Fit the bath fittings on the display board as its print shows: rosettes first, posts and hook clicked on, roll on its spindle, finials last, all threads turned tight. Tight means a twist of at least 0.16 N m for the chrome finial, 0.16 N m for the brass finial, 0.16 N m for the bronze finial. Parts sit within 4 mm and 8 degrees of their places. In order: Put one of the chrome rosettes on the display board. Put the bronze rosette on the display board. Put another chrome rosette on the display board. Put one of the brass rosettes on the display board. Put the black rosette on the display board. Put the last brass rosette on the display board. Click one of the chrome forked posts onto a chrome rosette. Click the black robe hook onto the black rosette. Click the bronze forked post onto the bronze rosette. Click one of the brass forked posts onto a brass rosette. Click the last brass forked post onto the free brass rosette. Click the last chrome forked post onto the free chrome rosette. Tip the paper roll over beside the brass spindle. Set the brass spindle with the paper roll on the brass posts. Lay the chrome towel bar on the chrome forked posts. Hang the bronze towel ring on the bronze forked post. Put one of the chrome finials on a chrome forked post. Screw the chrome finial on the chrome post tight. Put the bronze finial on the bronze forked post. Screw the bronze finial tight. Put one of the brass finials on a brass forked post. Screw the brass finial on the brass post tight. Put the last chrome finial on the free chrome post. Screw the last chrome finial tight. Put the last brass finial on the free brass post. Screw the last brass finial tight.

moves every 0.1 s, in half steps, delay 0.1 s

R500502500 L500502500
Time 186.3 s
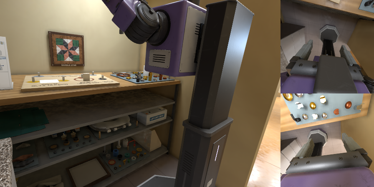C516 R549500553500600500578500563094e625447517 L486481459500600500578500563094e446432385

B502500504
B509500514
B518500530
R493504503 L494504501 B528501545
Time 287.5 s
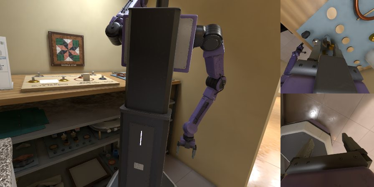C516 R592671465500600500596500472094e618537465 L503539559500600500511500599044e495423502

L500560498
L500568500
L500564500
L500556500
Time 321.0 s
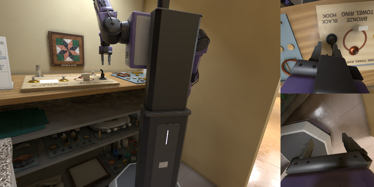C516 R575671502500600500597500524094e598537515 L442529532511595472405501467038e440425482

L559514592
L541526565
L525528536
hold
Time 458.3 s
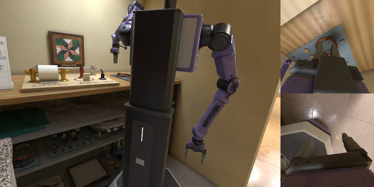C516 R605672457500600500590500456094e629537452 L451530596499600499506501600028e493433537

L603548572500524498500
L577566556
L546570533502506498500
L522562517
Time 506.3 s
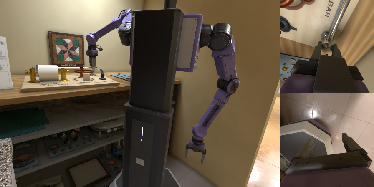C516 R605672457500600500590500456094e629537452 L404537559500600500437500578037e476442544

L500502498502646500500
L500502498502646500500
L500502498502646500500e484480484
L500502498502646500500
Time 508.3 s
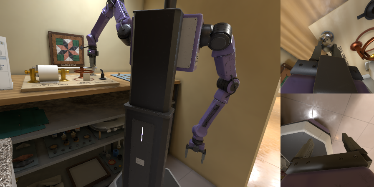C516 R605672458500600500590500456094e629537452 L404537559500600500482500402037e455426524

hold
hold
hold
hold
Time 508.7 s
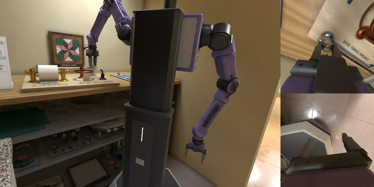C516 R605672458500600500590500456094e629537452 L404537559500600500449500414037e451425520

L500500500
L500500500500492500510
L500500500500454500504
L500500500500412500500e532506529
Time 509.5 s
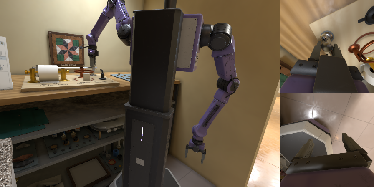C516 R605672458500600500590500456094e629537452 L404537559500600500522500402041e458427527

L498502500500354500500
L500502500500354500500e539524538
L500502500498356500500
L500502500498356498500
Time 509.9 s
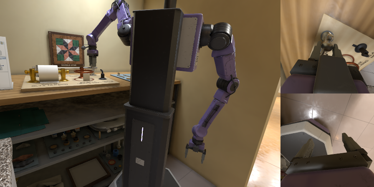C516 R605672457500600500590500456094e629537452 L404537559500600500580500439041e463429532

L500502500500354500500e530524531
L500502500500354500500
L500502500500354500500e528524526
L500502500500354500500
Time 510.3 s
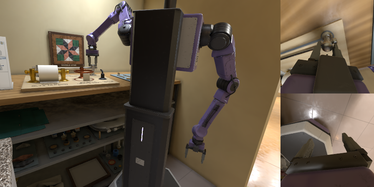C516 R605672458500600500590500456094e629537452 L404537559500600500599500515041e468433537

L500502500500354500500
L500502500500354500500e521522519
L500502500500354498500
L500502500500354498500e519522519
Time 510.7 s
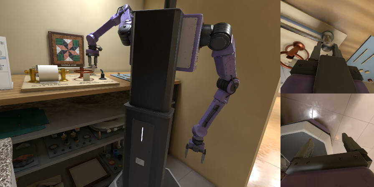C516 R605672457500600500590500456094e629537452 L404537559500600500550500587041e473438541

L500502500500354500500
L500502500500354500500
L500502500500354500500e514518512
L500502500500354500500
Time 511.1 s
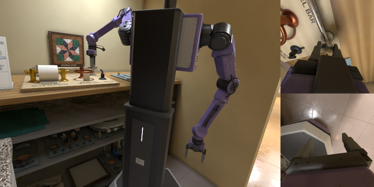C516 R605672457500600500590500456094e629537452 L404537559500600500473500596041e475440543

L500502500500354500500
L500502500500354498500e511514510
L500502500500354498500
L500502500500354500500
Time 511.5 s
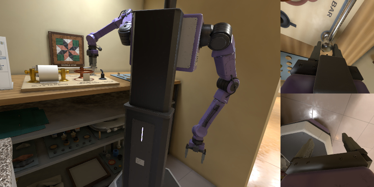C516 R605672458500600500590500456094e629537452 L404537559500600500412500548041e477443545

L500502500498354500500e509512507
L500502500498354500500
L500502500498354500500e509514507
L500502500500362500500
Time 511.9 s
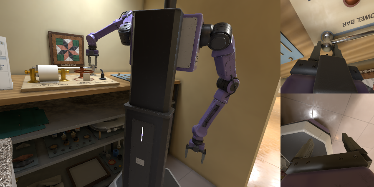C516 R605672457500600500590500456094e629537452 L404537559500600500402500480041e477444546

L500502500500398500500
L500502498500448500460
L500502498500520500500e502500500
L500502500500582500500
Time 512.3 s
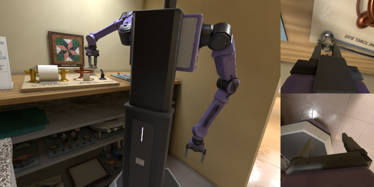C516 R605672457500600500590500456094e629537452 L404537559500600500425500434037e478445546

L500502500500622500500e498494498
L500502500500640500500
L500502500502644500500e497492495
L500502500502646500500
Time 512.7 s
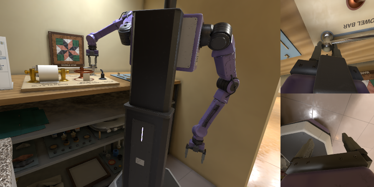C516 R605672457500600500590500456094e629537452 L404537559500600500401500490037e478445546

L500500500502646500500
L500500500500646500500e493486491
L500500500500646500500
L500500500502646500500e493486491
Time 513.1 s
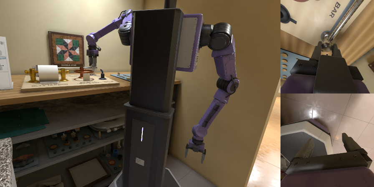C516 R605672457500600500590500456094e629537452 L404537559500600500423500564037e476443545

L500500500502646500500
L500500500502646500500
L500500500502646500500e488482486
L500500500502646500500
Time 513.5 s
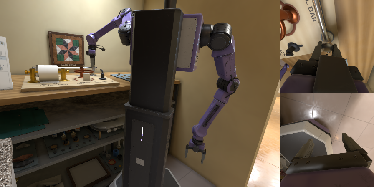C516 R605672458500600500590500456094e629537452 L404537559500600500492500600037e475440543

L500500500502646500500
L500500500502646500500e484478484
L500500500502646500500
L500500500502646500500
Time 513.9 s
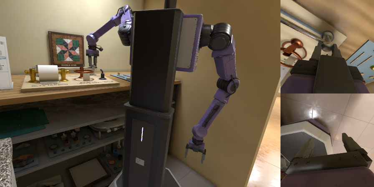C516 R605672458500600500590500456094e629537452 L404537559500600500573500568037e472437540

L500500500502646498500e479476479
L500500500500646498500
L500500500500648498500
L500500500500648498500
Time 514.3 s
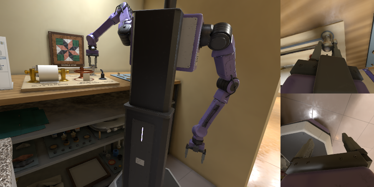C516 R605672458500600500590500456094e629537452 L404537559500600500600500495037e468433537

L500500500502646498500e470474467
L500500500502646498500
L500500500502646498500
L500500500500646500500
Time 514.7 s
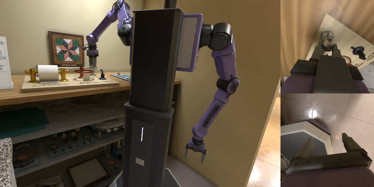C516 R605672457500600500590500456094e629537452 L404538559500600500573500432037e464431533

L500500500500646500500e465480463
L500500500500646500500
L500498500500646500500
L500498500500638500500e462484458
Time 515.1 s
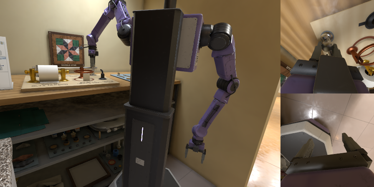C516 R605672457500600500590500456094e629537452 L404538559500600500492500400037e457427526

L500498500500602500500
hold
hold
hold
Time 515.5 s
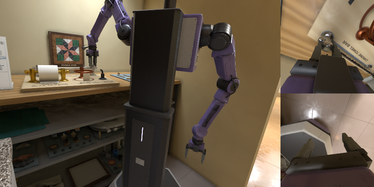C516 R605672458500600500590500456094e629537452 L404538559500600500450500414037e453426522

L500498500500502500500
hold
hold
L500498500500464500510
L500498500500428500504
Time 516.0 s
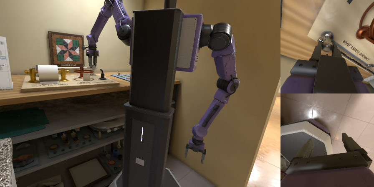C516 R605672457500600500590500456094e629537452 L404537560500600500451500413047e453426522

L502502498500398498500e534508531
L502504498500388498500
L500504498500384500500
L500502500500384500500
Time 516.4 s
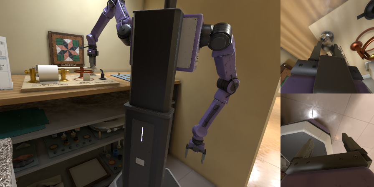C516 R605672457500600500590500456094e629537452 L404537559500600500499500400041e457427526

L500502498498384500500e536516533
L500502500500390500500
L500502500500420500500
L500502500500460500460
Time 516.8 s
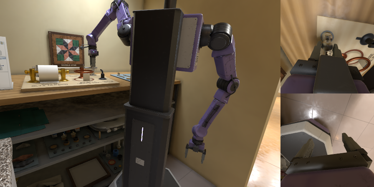C516 R605672457500600500590500456094e629537452 L404537559500600500562500422041e463429532

L500502498500518500500
L500502498500566500500
L500502498500600500500e477486476
L500502498500614500500
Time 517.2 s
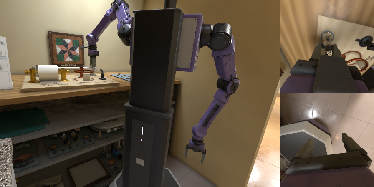C516 R605672457500600500590500456094e629537452 L404537559500600500544500410037e461428530

L500502500500618500500
L500502500500614500500
L500502500500584500500
hold
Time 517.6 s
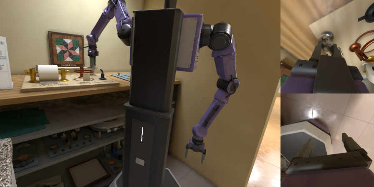C516 R605672457500600500590500456094e629537452 L404537559500600500485500401037e456426525

hold
hold
hold
hold
L500502500500516500500e500498498
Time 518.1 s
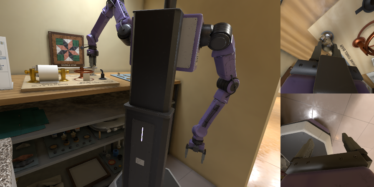C516 R605672457500600500590500456094e629537452 L404537559500600500477500403037e455426524

L500502500500530500500
L500502500500530500500
hold
hold
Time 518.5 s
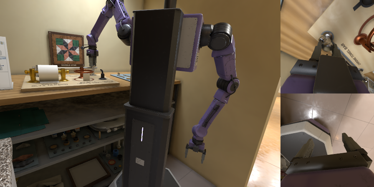C516 R605672457500600500590500456094e629537452 L404537559500600500465500406037e455426524

hold
hold
L500502500500502500510
hold
hold
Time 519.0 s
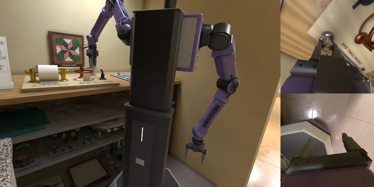C516 R605672457500600500590500456094e629537452 L404537559500600500464500407047e455426524

hold
L502496498
L506472501
L518448503
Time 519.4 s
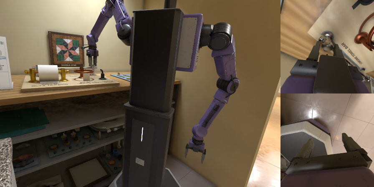C516 R605672457500600500590500456094e629537452 L404536559500600500464500407047e455425523

L549438511500492498500
L585446516501484496503e575464487
L618466525501476496500
L637486528501474496500
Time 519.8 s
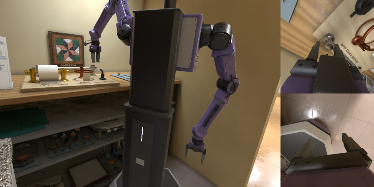C516 R605672457500600500590500456094e629537452 L415527562501600501470501405050e465420521

L645498531501472494500
L649502532501472494500
L649502530499472494500e590492493
L649502530499472494500e592496491
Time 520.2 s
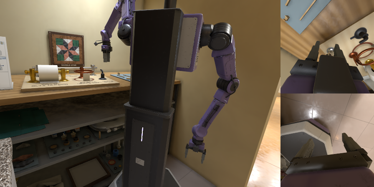C516 R605672457500600500590500456094e629537452 L438527567503600501485502401050e479417520

L651502532499472494500e591500489
L651502532501472494500e585502484
L651502532501472494500e582504482
L651502530501472494500e578506481
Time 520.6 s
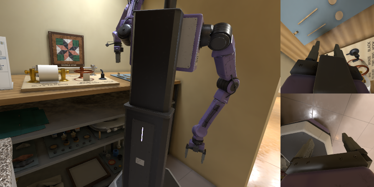C516 R605672457500600500590500456094e629537452 L459527571505600502498502400050e490417518

L651502532501472494500e576510481
L651502534501472492500e572514480
L651502534501472492500e569518482
L651504532501472492500e555514484
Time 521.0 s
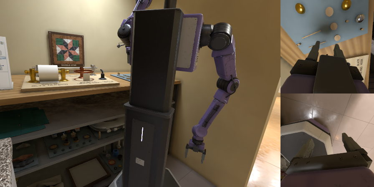C516 R605672457500600500590500456094e629537452 L485527577508600504516502401050e506419515

L651502532501472494500e532508488
L651502532501472494500e519506493
L651500534501472494500e512506502
L652500536501474494500e509510509
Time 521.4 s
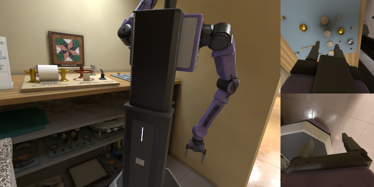C516 R605672457500600500590500456094e629537452 L506527581509599505529502404050e511421513

L653500534501474494500e506512517
L653502534501472492500e505518523
L651500534503472492500e510522526
L651500534503472492500e520530529
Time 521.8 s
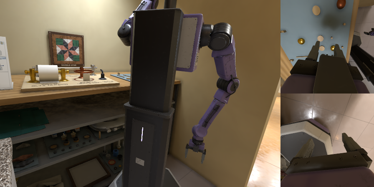C516 R605672457500600500590500456094e629537452 L530527587511599506543501410050e513423515

L651500534503472494500e523536534
L649504534501472494500e524546540
L635522532501474494500e528556543
L615546527501478494500e530564543
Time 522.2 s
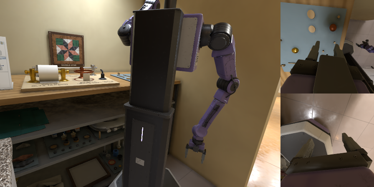C516 R605672457500600500590500456094e629537452 L556527592512599509557500418050e517431522

L578576519503484496500e526564544
L545594511e521560539
L520588505e514548530
L506568503500500498500e509534520
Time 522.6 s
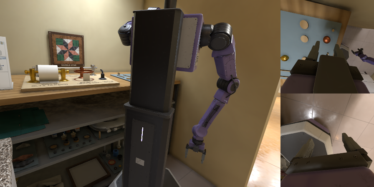C516 R605672457500600500590500456094e629537452 L566540595513599511563500422050e521441529

L500542500
L498526500
hold
L500508500
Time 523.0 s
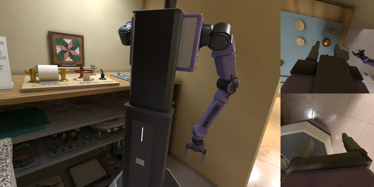C516 R605672457500600500590500456094e629537452 L566545595513599510563500422050e522444530

hold
hold
hold
L500526502
L500552502
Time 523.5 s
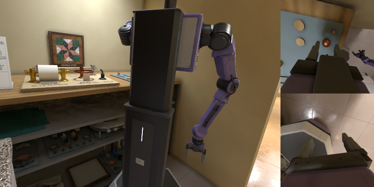C516 R605672457500600500590500456094e629537452 L566546595514599511563500422050e522444531

L500572502
L500574502
L500554500
hold
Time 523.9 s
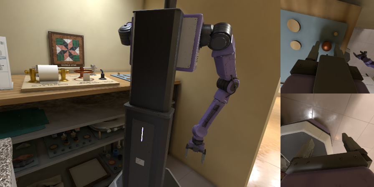C516 R605672458500600500590500456094e629537452 L566557595513599510563500422050e524451534

hold
L500504500502500500460
L500502500502500500460
L500502500500500500463
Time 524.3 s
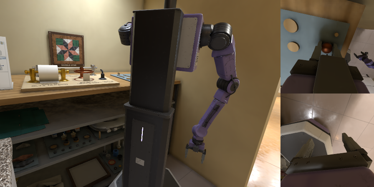C516 R605672457500600500590500456094e629537452 L566558595513599511563500422037e524451534

hold
L500498500
L500478500
L500456500
